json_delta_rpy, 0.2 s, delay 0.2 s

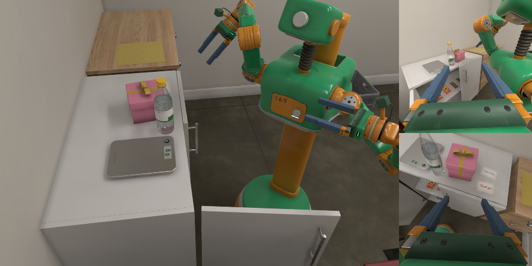R 153 -355 986, 57 -38 -73, -51 -86 4, 80. L 281 134 1027, -1 -100 -7, -100 0 6, 80. Camera 1037 312 1568, -59 -47 -66, -61 79 -1

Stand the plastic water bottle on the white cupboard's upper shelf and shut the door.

{"right": {"position": {"x": -0.9, "y": 1.6, "z": 2.1}, "rotation": {"roll": 0.3, "pitch": -1.2, "yaw": -2.8}}, "left": {"position": {"x": 3.0, "y": 1.1, "z": -3.4}, "rotation": {"roll": 2.7, "pitch": -0.1, "yaw": 1.6}}}
